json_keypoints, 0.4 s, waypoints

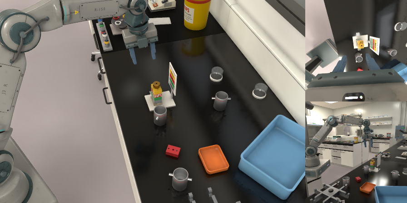R 659 22 243, 10 -6 -99, 88 -46 12, 60. Camera 95 -659 937, 46 52 -72, 74 -67 -1
{"arm": {"points": [647.1, 29.5, 361.9, 623.8, 40.4, 238.1, 694.0, 4.1, 247.3]}}

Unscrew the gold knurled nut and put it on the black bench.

{"arm": {"points": [704.1, -0.1, 299.7, 692.3, 38.3, 179.8, 718.1, -37.0, 179.6]}}
